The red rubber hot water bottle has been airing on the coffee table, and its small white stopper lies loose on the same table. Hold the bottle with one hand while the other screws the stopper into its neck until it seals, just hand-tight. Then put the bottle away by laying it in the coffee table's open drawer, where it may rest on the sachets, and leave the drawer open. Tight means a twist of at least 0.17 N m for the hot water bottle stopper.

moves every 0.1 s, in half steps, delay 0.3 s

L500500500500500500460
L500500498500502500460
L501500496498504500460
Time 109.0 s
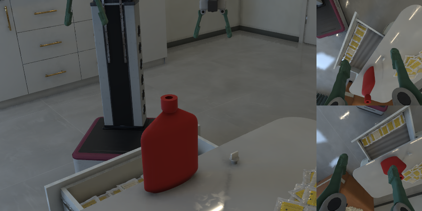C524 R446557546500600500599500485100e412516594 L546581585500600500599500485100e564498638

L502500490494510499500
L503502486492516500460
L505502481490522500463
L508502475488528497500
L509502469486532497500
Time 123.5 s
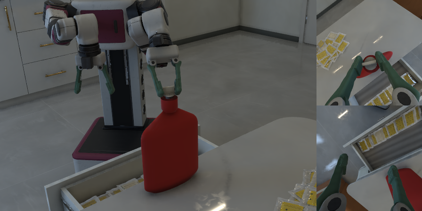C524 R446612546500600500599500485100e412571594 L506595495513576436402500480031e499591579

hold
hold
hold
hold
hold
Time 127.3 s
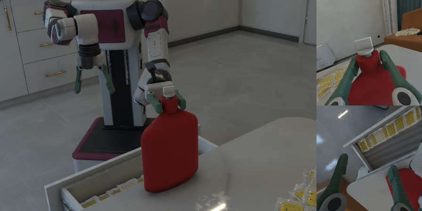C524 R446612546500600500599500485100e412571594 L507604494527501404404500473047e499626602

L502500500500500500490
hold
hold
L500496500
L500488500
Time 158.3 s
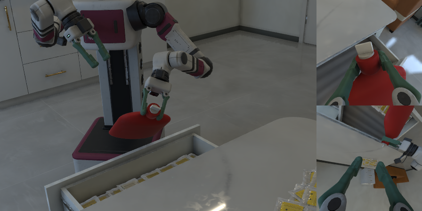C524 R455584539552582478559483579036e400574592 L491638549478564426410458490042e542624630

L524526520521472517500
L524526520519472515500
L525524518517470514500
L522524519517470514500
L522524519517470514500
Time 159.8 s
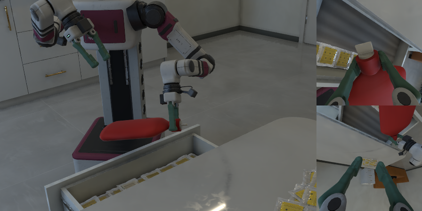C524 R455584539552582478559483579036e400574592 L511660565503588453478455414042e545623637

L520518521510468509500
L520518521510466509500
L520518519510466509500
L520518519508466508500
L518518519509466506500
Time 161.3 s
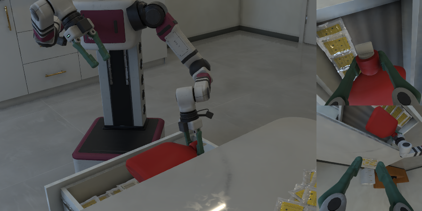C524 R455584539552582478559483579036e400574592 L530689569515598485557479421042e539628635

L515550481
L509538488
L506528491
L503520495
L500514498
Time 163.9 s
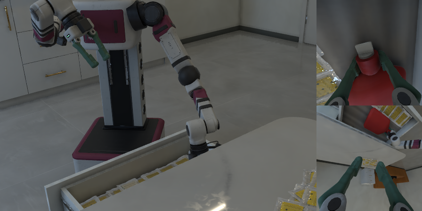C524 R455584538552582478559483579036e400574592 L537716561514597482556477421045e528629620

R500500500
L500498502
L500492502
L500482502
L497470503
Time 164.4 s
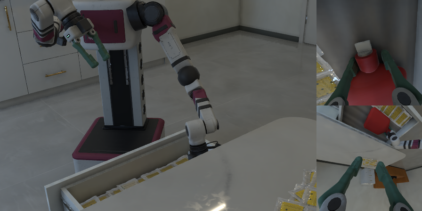C524 R455584538552582478559483579036e400574592 L537716560515597483556477420060e527629619

L494460507
L489448512
L485436519500498502500
L482428523
L477420528
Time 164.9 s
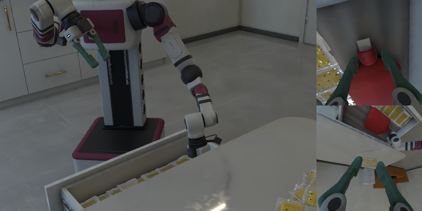C524 R455584538553582478559483579036e400574592 L536708562516597483556477421060e531629625

L474414533
L475418535
L478428532
L482446527
L488464518502502499500
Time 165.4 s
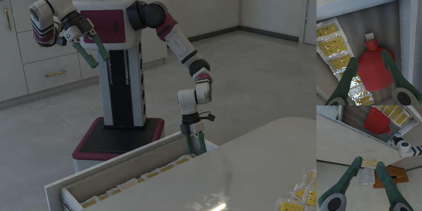C524 R455584538553582478559483579036e400574592 L530686569515597482557476421060e540627635

L493480511
L497492503502500500500
hold
hold
hold
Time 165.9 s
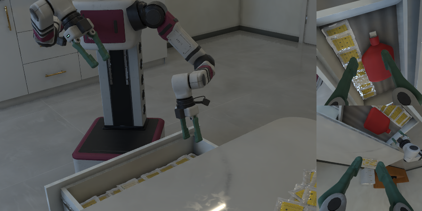C524 R455584538553582478559483579036e400574592 L527675575516597483556477421060e545623638

hold
hold
hold
hold
hold
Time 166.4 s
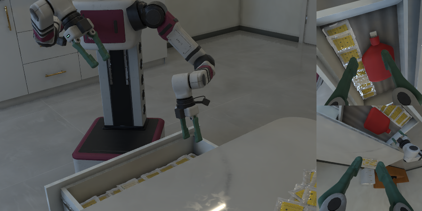C524 R455584538552582478559483579036e400574592 L527675574516597483556477421060e545623638

hold
hold
hold
hold
hold
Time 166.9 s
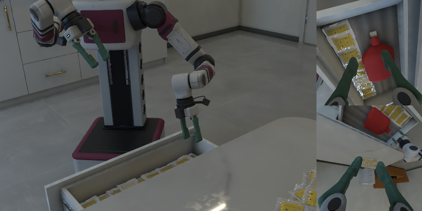C524 R455584538552582478559483579036e400574592 L527675574516597483556477421060e545623637

done
